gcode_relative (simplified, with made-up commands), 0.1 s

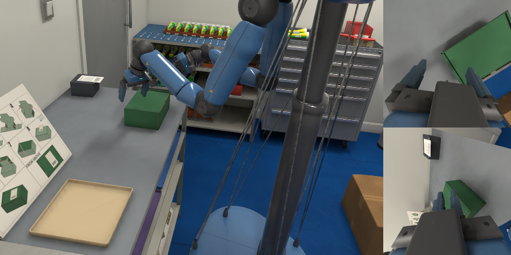R 545 -204 155, 76 38 -53, -33 -47 -82, 16. L 557 90 153, 30 -17 -94, -50 -86 -1, 94. Base. Camera -105 1257 744, 28 -83 -48, -93 -36 7

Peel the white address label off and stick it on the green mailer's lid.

T1 G91 G1 X0.9 Y-1.1 Z0.4 A1.0 B0.2 C-0.6 S16.4
